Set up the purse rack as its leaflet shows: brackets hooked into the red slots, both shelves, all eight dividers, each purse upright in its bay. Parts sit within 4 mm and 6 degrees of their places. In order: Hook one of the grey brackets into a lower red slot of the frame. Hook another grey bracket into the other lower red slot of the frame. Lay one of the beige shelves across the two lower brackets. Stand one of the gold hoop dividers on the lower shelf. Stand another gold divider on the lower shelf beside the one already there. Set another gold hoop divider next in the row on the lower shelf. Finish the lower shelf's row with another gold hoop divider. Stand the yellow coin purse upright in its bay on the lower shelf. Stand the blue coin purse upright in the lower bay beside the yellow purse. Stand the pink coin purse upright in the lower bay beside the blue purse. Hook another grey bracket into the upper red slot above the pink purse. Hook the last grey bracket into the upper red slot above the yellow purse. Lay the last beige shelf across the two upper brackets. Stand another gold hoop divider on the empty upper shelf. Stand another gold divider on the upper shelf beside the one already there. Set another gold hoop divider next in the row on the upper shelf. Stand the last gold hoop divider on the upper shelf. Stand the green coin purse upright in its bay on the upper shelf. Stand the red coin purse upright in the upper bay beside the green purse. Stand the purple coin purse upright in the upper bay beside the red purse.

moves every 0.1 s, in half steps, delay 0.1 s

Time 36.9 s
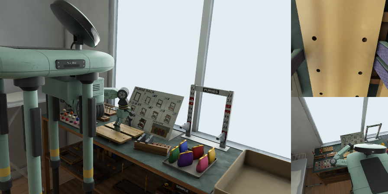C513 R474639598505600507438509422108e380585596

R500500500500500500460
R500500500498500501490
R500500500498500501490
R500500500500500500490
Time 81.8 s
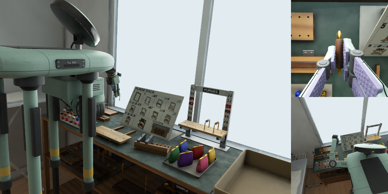C513 R455592651521594528578500438010e374575590

R563474414
R565476413
R569478412
R570480417
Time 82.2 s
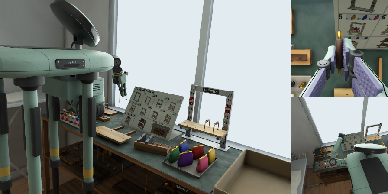C513 R468587633521594528578500438010e376569591

R573482417
R574484419e552464526
R578486421
R579488423
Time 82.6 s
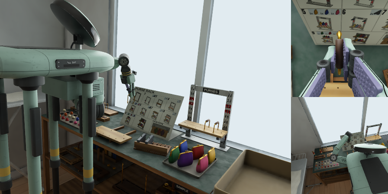C513 R484583615522594527578500438010e385561596

R581490423
R584492427
R584496431
R586496435e602476522
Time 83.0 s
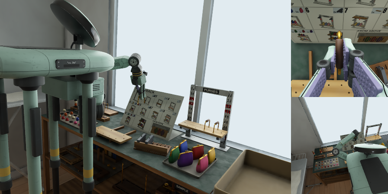C513 R502581600521594527578500438010e401550600

R590498437e614492526
R593502437e616490518
R593504442e623502513
R595506444500500500500e621500503
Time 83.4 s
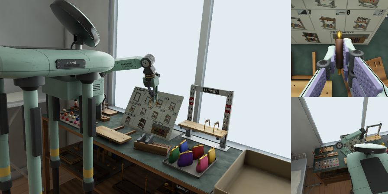C513 R519581588521594527578500438010e424545604

R598512449e612492489
R598512453e611504488
R600514456e616522487
R601518461e607518478
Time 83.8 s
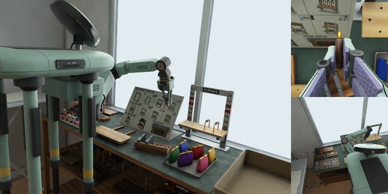C513 R542584575520594527579500438010e450545604

R601520465
R604520469
R605524475
R604526480
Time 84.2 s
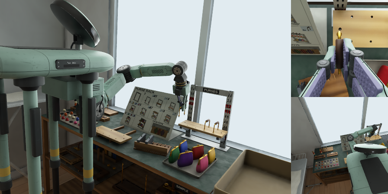C513 R562587569520594527579501438010e473548597

R593524485
R579522489
R556516495
R535510499
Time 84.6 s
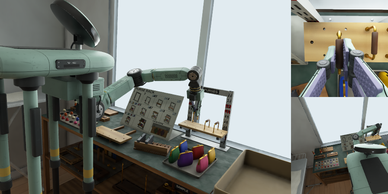C513 R582593565520594527579501438010e489551588

R516504502
hold
hold
hold
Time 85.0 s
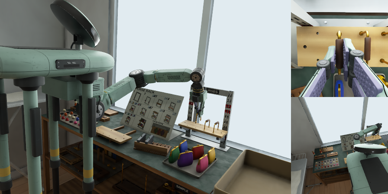C513 R586594565521594527578500438010e493552585

R501506502
R502512503499500498500
R503520505501502497500
R503524505501502497500
